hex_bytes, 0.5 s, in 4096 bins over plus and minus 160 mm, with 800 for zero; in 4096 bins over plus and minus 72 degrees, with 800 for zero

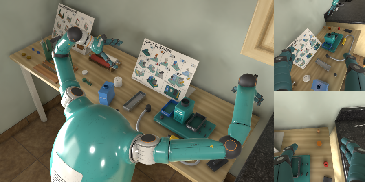R 564 928 937, 36 82 44, 77 0 -64, 118, tips 0 -68 146, 12 67 147, -12 66 147. L -101 777 1092, 82 57 11, -9 32 -95, 126, tips 0 75 145, 12 -74 147, -12 -74 147. Base. Camera 1219, 0 69 72, 100 0 0

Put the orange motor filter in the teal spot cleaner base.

3707E182D80080080055E8008757FB800722806800722805800800800800800800000800800800800800800800800800800800800
